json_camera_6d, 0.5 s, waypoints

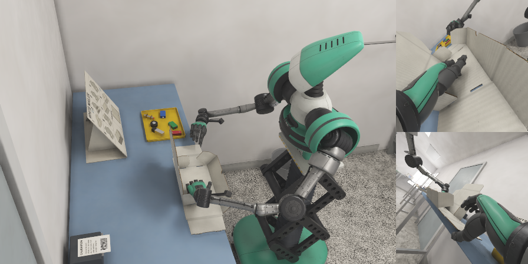R 8 54 1988, -17 92 -35, -4 -37 -93, 72, tips 15 3 125, 21 90 125, 4 91 126, -13 91 122, -27 92 108. L 9 291 1742, -6 62 78, 17 77 -61, 0, tips 64 -96 79, 23 -80 105, 5 -84 111, -14 -78 106, -31 -69 91. Base. Camera 2150, 3 -79 -62
{"right": {"position": [0.008, 0.054, 1.988], "rotation": [0.985, 0.141, -0.096, -0.038, -0.366, -0.930], "gripper": 0.072, "thumb": [0.015, 0.003, 0.125], "index": [0.021, 0.090, 0.125], "middle": [0.004, 0.091, 0.126], "ring": [-0.013, 0.091, 0.122], "little": [-0.027, 0.092, 0.108]}, "left": {"position": [0.009, 0.291, 1.742], "rotation": [0.983, -0.099, 0.152, 0.172, 0.775, -0.609], "gripper": 0.000, "thumb": [0.064, -0.096, 0.079], "index": [0.023, -0.080, 0.105], "middle": [0.005, -0.084, 0.111], "ring": [-0.014, -0.078, 0.106], "little": [-0.031, -0.069, 0.091]}, "base": [0.000, 0.000, 0.000]}

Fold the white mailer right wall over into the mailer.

{"right": {"position": [0.008, 0.021, 1.906], "rotation": [0.967, 0.188, -0.170, -0.087, -0.385, -0.919], "gripper": 0.072, "thumb": [0.015, 0.004, 0.125], "index": [0.021, 0.091, 0.125], "middle": [0.004, 0.091, 0.125], "ring": [-0.013, 0.092, 0.122], "little": [-0.028, 0.093, 0.108]}, "left": {"position": [0.010, 0.299, 1.746], "rotation": [0.983, -0.114, 0.146, 0.181, 0.763, -0.621], "gripper": 0.000, "thumb": [0.064, -0.095, 0.079], "index": [0.023, -0.080, 0.105], "middle": [0.005, -0.085, 0.114], "ring": [-0.014, -0.078, 0.105], "little": [-0.031, -0.069, 0.091]}, "base": [0.000, 0.000, 0.000]}
